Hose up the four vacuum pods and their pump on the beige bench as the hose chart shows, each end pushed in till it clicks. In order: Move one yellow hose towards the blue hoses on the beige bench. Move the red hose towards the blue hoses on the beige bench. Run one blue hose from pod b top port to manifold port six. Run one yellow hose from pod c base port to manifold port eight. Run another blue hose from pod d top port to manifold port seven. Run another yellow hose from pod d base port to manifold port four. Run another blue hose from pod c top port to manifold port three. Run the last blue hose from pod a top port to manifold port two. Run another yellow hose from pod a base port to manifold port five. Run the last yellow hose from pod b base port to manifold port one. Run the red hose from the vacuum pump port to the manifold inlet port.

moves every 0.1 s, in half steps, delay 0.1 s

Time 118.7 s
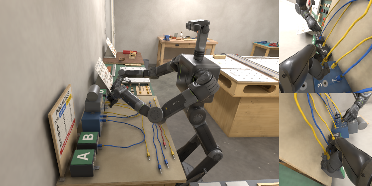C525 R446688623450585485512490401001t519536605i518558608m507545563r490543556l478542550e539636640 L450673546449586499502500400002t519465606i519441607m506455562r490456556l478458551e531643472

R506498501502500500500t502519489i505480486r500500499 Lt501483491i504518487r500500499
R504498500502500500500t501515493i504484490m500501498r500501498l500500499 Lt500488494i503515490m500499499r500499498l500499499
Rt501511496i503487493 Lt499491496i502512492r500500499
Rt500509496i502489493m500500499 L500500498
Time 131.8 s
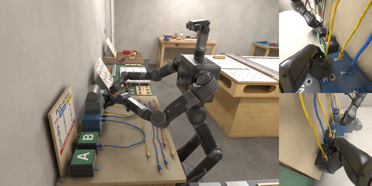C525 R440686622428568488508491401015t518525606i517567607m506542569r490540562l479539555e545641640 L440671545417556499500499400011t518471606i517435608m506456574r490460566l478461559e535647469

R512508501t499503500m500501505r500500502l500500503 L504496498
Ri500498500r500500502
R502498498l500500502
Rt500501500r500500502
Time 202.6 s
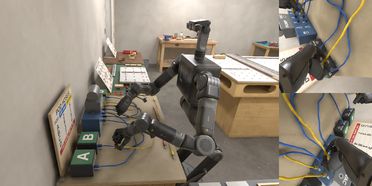C525 R467672524439570537482533407002t519535605i518559607m507545562r490543556l478542551e532654592 L473672433445569454534468412001t519465605i518441608m507455562r490457556l478458551e578647419

R454566430499464472500t502524485i505477485 L449566488503540472500
R457560455499478474500 L455556493501524476500
R465546476498490482500e477466455 L466542498500512482500
R483524490t502524484i505476483e486480478 L482518502
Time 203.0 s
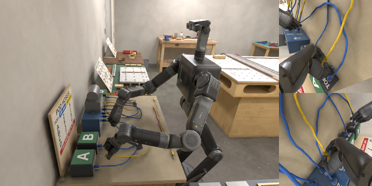C525 R457685509446580524511535407002t519535606i518558608m507545562r490543556l478542551e525646579 L462685430448580469504466406001t519465605i518441608m507455562r490457556l478458551e562643423

R496508500496498498500t502522486i505478485 L496504502
Rt501518490i504482489r499501499l500500499 Lt501481489i505520486
Lt500486492i503516489m500499499r500499499l500499499
R500500502500500500500t501520488i504480487 Lt500490495i503513492m500499498
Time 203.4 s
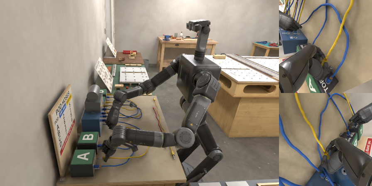C525 R455688507448583522514534407002t519535606i518558608m507545562r490543555l478542550e523643577 L460688430450582470501466406001t519465605i518441608m507455562r490457556l478458551e557642425

Rt502523486i505478485l501500501 Lt499492496i502511493m500499499
R500498502t502525484i505477483r500499501 L502496504
Ri505476483 Lm500500501l501501501
L504496504
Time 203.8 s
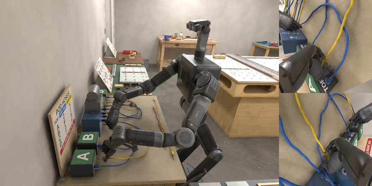C525 R455688507449583523513534407002t519535606i519558608m507545562r490544555l478542550e523643577 L460688430450582470501466406003t518466605i518441608m507454561r490456555l477457550e557642425

L504496502
hold
hold
R498498504498496498500 L500500504
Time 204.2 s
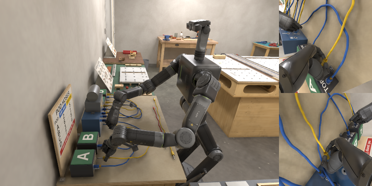C525 R455688507448583523513534407002t519535606i519558608m507545562r490543556l478542551e523643577 L460688430450582470501466406003t518466605i518441607m507454562r490456555l478458551e557642425

R496498504498494496500e488484499 L496502504500498502500r500501501
R492498503500494496500 L492500503
R488500503e484478496 L490498501
R486500500e485480494 L486496500
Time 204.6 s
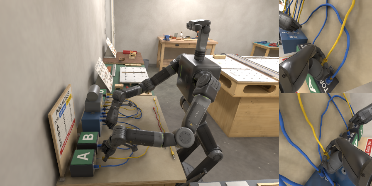C525 R453688507449584521517534407002t519535606i519558608m507545562r490543556l478542551e521641577 L459688431450581470502466406003t518466605i518441607m507454562r490457556l478458551e557642426

R484498502e487480492 L486498500
R488498501e491486493 L490496501
hold
hold
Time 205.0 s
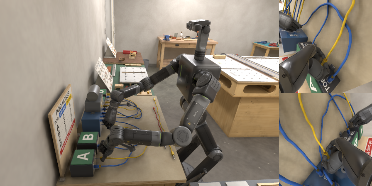C525 R451689507450584521517534407002t519535606i519558608m507545562r490543556l478542551e519638576 L456688430450581470502466406003t518466605i518441607m507454562r490457556l478458551e554642427

hold
L502498502
hold
R494498503 L494498503
R485498504e491482491 L486496502
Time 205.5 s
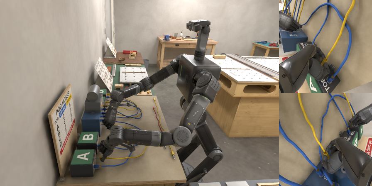C525 R451689507449584521517534407002t519535606i519558608m507545562r490543556l478542551e519638576 L456689430450581470502466406003t518466605i518441607m507454562r490457556l478458551e554642427

R479498504497498506500e490482499 L482496502500502504500
R479498504498496514500e493492509 L482496502499502510500t500490495m500501501
R485498504497494524500e501510524 L488496501498504518500t500487494i503514492
R498496502497492530500 L496496502497508526500t501485493i504516490
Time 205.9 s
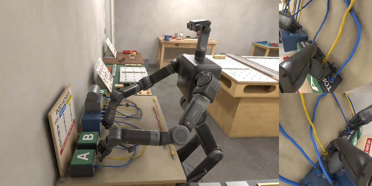C525 R448689507443580519517534408001t519535606i519558608m507545562r490543556l478542551e518636578 L453689430445578470502466406003t518466605i518441607m507455563r490457556l478458551e553642428

R500494502496490536500 L502492502496512534500t501482491i504518488
R502492502496488538500 L502492504498512538500t501480489i504520486
R500490502495488540500 L502490504497512540500t501478487i505521484
R500490500495488540500t502525483i505475481 L502490504498512538500t501478486
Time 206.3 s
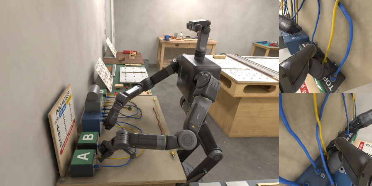C525 R447688507426566514515536408002t519535606i519559609m507545562r490543556l478542551e520641584 L453688430429565474503465406002t519466606i519442607m507455563r490457556l478458551e560646426

R498490500497492530500 L500490504497508526500
hold
L500488504499500506500
hold
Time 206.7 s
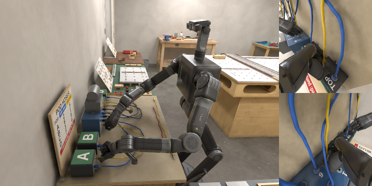C525 R447688507417555510514537408002t520535606i519559609m507545562r490543556l478542551e523645589 L453688431419554477503464407002t520466606i519442607m507455563r490457556l478458551e566649426

hold
R500494502500500502500t502523485i505477483m500500501l500499500
R500498502500500500500t500514492i503486490m500499505r500500503l500499502
Rt498501499i500499497m500498508r501497505l501498504
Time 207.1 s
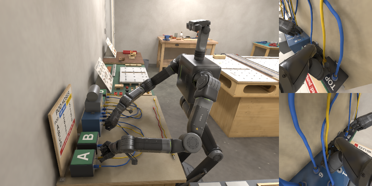C525 R447688507417555510514538408002t520535606i518558609m507545564r490543557l478541551e523645589 L453688431419553477503464407002t520466606i519442607m507455563r490457556l478458551e567649426

Rt498495501i500505499m500497509r500498509l501498507 L500490502
R502496500496504504500t498495502i500506500m500498505
R502496500493508505500t498495501i499505500m500500502r500500504
R504496500t499498500i499502500m500502503r500500502l500500502
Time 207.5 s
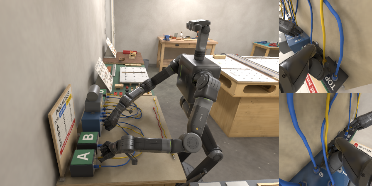C525 R447688507417554510512536408007t518531607i518563608m507542572r490541565l479539558e523645589 L453688431419553477503464407002t521466606i519441607m507455563r490457556l478458551e567649426

R502494502t500500499
R502494502i500499500
hold
hold
hold
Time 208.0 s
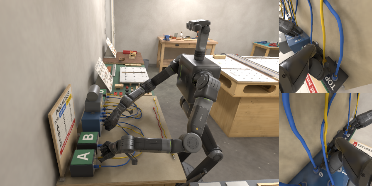C525 R447687506416553511510535407009t517530606i518564608m507544574r490540566l478539559e524646588 L453688431419553477503465407002t521466606i519441607m507455563r490457556l478458551e567649426

hold
hold
R506496505
hold
Lt498478485
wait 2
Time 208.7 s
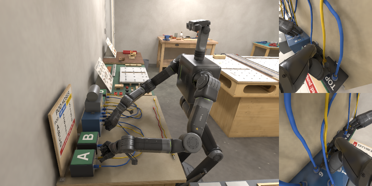C525 R447687507416553511510535407009t517530606i518564608m507544574r490540566l478539559e524646589 L453688431419553477504465407002t520466606i519441607m507455563r490457556l478458551e567649426

Rt500503500i500496500
Rt500504500i500495500
Rt500504500i501495500
Rt500503500
Rt500500499i500498499
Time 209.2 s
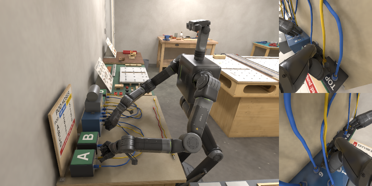C525 R447687507416553511510535407004t517533607i518560608m507544574r490540566l478539559e524646589 L453688431419553477504465407002t520466606i519441607m507455563r490457556l478458551e567649426

Rt501510494i502489493m500500498r500500498l501500499
Rt503519488i504480487m500500497r500500497l501500497
Rt503524485i505477484m500500497
Rm500500497r500500497
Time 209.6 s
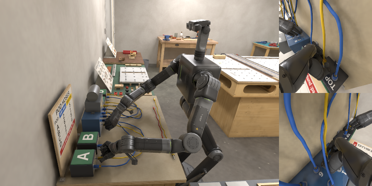C525 R447687507416553511510535407003t518534606i518559608m507544572r490540564l479539557e524646589 L453688431419553477504465407002t520466606i519441607m507455563r490457556l478458551e567649426

Rt503524484i505476483m500500497r500500497l500500498
Rt503525483m500500497l500500498
R502498504m500500497r500500497l500501498
hold
Ri505475481m500500497r500501497l500501498
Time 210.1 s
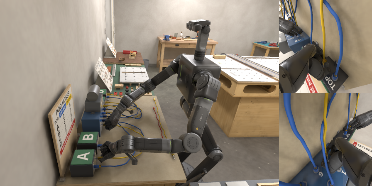C525 R448687507416553511510535407002t518534607i519559609m507544567r490541559l479540554e524646589 L453688431419553477504465407002t520466606i519441607m507455563r490457556l478458551e567649426

hold
R498498504t503525482m500500497r500501498l500501498 L496490504
R489496505500498500500 L490490503500500500500
R479494504500496498500m500501498r500501498 L482490502500502500500
R471496507 L474490501
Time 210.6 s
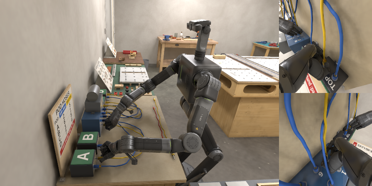C525 R447687507416554510511535407002t518534607i519559609m507544564r490541557l478541552e524646589 L453688431419554477503465407002t520466606i519441607m507455563r490457556l478458551e566649426

R465498508500498500500 L466490500
R459500507500498500500 L460490499500500502500t500478485i504521486
R455500509 L456492499
R457502509 L454492501
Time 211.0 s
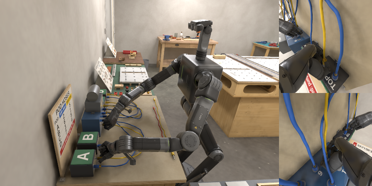C525 R444687506417554508514535407003t520535606i519560608m507545563r490542556l478541552e522644588 L451688430419555478501465406001t524465604i519441607m507455563r490457556l478458551e563648427

R463502510 L460494501
hold
hold
hold
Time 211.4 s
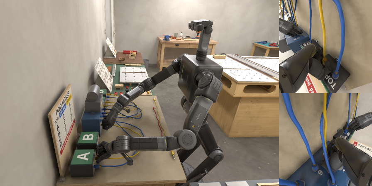C525 R443687506417555508514535407003t521535605i519560608m507545563r490542556l478541552e521642586 L448688430419554478501465406001t524464604i519441607m507455563r490457556l478458551e559647429

Lt497480488
Rt500522487i504476485r499501500l500500499 Lt499481491i504520487
R481500510t500511495i502488495 L482494502t498491496i501510495
R493500507t500499500i500499500r500499500l500500501 L492496501t499500500i500501500
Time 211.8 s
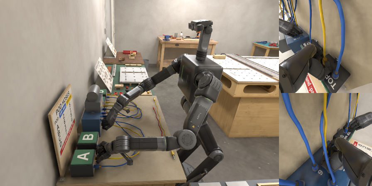C525 R442687506417555508514535407003t521535605i519560608m507545563r490542556l478541551e521642586 L448688430419554479501465407001t525464603i519441607m507455563r490457556l478458551e559647429

R501500506500500500500i500501500r501499500l500500501 L498496502500498500500t499501500i500499500
R505498507t500497500i499502500 L504498502t499502501i500498500
R507496505t500497501i499502500 Lt499503500i500498500
Rt500495501i499503500 Lt499504501i500496500
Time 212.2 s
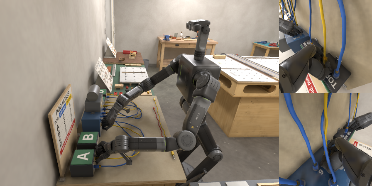C525 R442687507417555508514535407006t521533605i519563608m507545563r491542556l478541552e521643588 L447687430419554478501464407004t525467604i518439607m507455563r490457556l478458551e560647428

Rt498495501i499504499m500499505r499500503l500500501 Lt496506501i499494500m500501505r500502504l501502504
R504494502i499504499m500498507r499499504l501497503 L508496503t495507503m500502507r500501504l500501503
R519476506498506500500t497498500i499502499m500498508r500499507l501499503 L522478502502496500500t494503502i499497501m500501509r500502507l501502506
R541450513498512500500t498499500m499500506r500499505l501498504 L542452505504488500500t496500501
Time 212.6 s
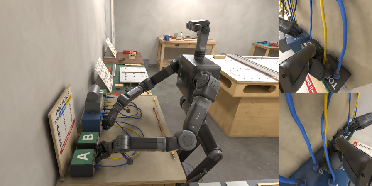C525 R443686507417555509514535407012t519528606i518567607m507543569r490541559l478540554e522643588 L448687430419554478502465406013t521474606i518434607m507457568r490459559l478460554e561648428

R567438530494528501500i500499500r500500504l500500505 L569438510508470503500m500499504r500500503l500500503
R584436554488548503500m500501502 L589438518512452503500r500500502l500500502e599520477
R594448575483560504500t500498501r500500502l500500502 L600448525515444506500r500500502l500500502e603534498
R594458591483562504500m500500501r500500502l501500501 L600456527515442508500e594544521
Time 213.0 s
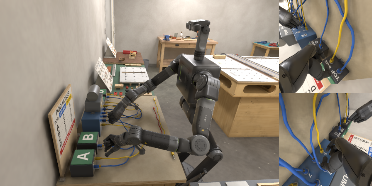C525 R456675514420555524492529405010t517530605i517567607m506544573r490541564l478539559e526648594 L462676431425555463524471408013t518473606i517433608m507456573r490459564l478461558e575649422

R590472597485556504500 L598470527513446506500m500500501r500500502e584550542
R585480598488552503500 L594478523513448506500e576552559
R583486598490550503500 L590486520512450503500e570552570
R585490600490548503500 L592490521512452503500e568550578
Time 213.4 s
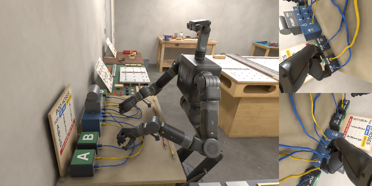C525 R475670534432557545457519412013t517527607i517567607m506544574r490540566l479539559e539658602 L482670435439556444557481420013t518473606i517433608m507456574r490459566l478461559e593658428

R585494602492546503500 L590494522510456503500e565544584
R584498606492544501500 L592498525510456503500e564538590
R580502608492542501500 L590502526510458503500e564530594
R578506608492540501500 L588506524510460503500e565524598
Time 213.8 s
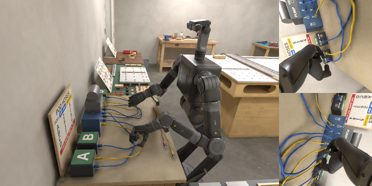C525 R492669554447560560432512428013t517527607i517567607m506544574r490540566l479539560e552664611 L501669439457560432579489439013t518473606i517433608m507456574r490459566l478461559e607667444

R578508608492538501500 L582512523510462501500e564514596
R578510608492536501500 L572518520508464501500e558502571
R570520609492538501500 L564528521508462501500e557492549
R560534610492540501500 L560538523508462503500e556488539
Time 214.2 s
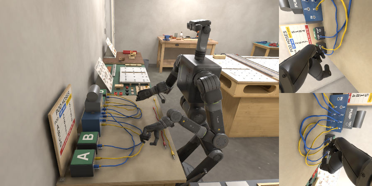C525 R509670576462564567416506446013t517527607i517567607m506544574r490540566l479539559e567664624 L518672443473563427592494461013t518473606i517433608m507456574r490459566l478461559e620669461

R552544613494540501500 L564544525510462503500e560482535
R550550612494536501500 L568546526510464503500e563476527
R554550611494534501500 L571542526510466503500e563470511
R560546610492532501500 L576538525508468501500e559464493
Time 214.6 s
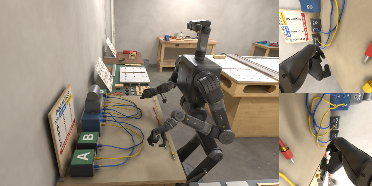C525 R521679599479568570405502470013t517527607i517567607m506544574r490540566l479539560e584656641 L532680448490568427599498485013t518473606i517433608m507456574r490459566l478461559e632666467

R565540604492530501500 L578534521508470501500e557462480
R568532592494528501500 L579530517506472501500e556460488
R564526572496520500500 L571528514506480501500e558458501
R555518547498512500500 L559522509504488500500e556458506
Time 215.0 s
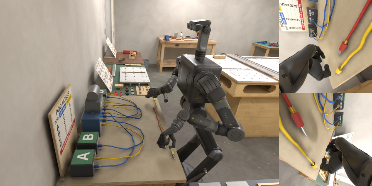C525 R535687619492572569401500489013t517527607i517567607m506544574r490540566l479539560e596639656 L548687452503571430600500505013t518473606i517433608m507456574r490459566l478461559e644658465

R535510524 L538514502
R517504508
R502500500
L496500498
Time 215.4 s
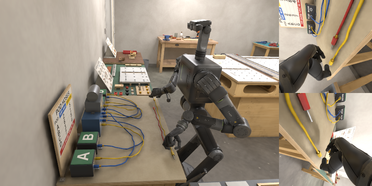C525 R542689624494572569400500492013t517527607i517567607m506544574r490540566l479539559e599630661 L555689453505572431600500508013t518473606i517433608m507456574r490459566l478461559e651653465

hold
hold
hold
R496500496 L498502496
R497500494 L497502494
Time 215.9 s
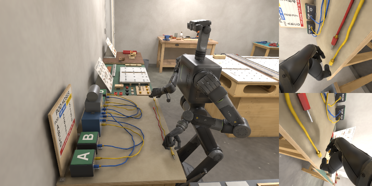C525 R542689624495572569400500493013t517527607i517567607m506544574r490540566l479539560e599630661 L555689453506572431600500508013t518473606i517433608m507456574r490459566l478461559e651653466

hold
hold
hold
R500506498500498500500 L501506494
R504516498500496500500 L503516490
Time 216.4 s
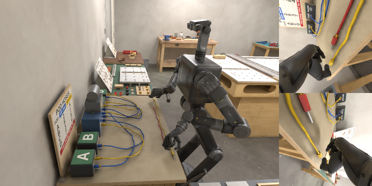C525 R542689623495572569400500493013t517527607i517567607m506544574r490540566l479539560e599631660 L555690452506572431600500508013t518473606i517433608m507456574r490459566l478461559e651653465

R504526498 L503526492
R502530498 L500530496
R500526498 L498526498
R498516498 L498520498
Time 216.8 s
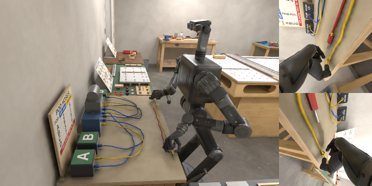C525 R542695623494572569400500491013t517527607i517567607m506544574r490540566l479539560e600632659 L556695451506572431600500508013t518473606i517433608m507456574r490459566l478461559e652652465

R498508498
hold
Rt501500500
hold
Li500501500
